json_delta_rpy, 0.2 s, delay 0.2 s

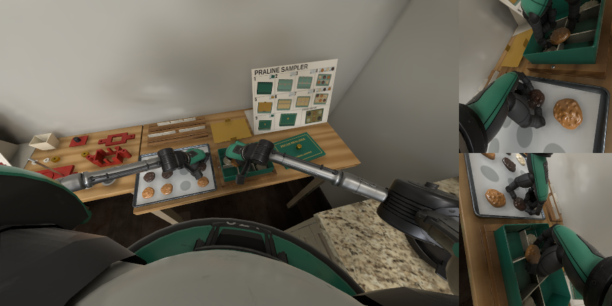R 414 31 40, 21 -8 -98, 44 90 2, 29, tips 15 15 125, 15 75 126, 7 43 72, -10 40 64, -21 39 58. L 386 182 0, 0 0 -100, -91 41 0, 26, tips 16 -19 107, 16 -75 108, 6 -44 74, -10 -40 66, -21 -39 59. Base. Head 8 56. Camera 73 10 610, 55 8 -83, 14 -99 0

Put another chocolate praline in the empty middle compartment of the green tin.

{"right": {"position": {"x": 4.3, "y": -5.7, "z": 8.0}, "rotation": {"roll": 0.0, "pitch": 0.3, "yaw": 0.3}, "grip": 0.14}, "left": {"grip": 0.11, "middle": {"middle_x": 0.0, "middle_y": -0.1, "middle_z": -2.6}, "ring": {"ring_x": 0.0, "ring_y": 0.0, "ring_z": -1.4}, "little": {"little_x": 0.0, "little_y": 0.0, "little_z": -1.4}}}
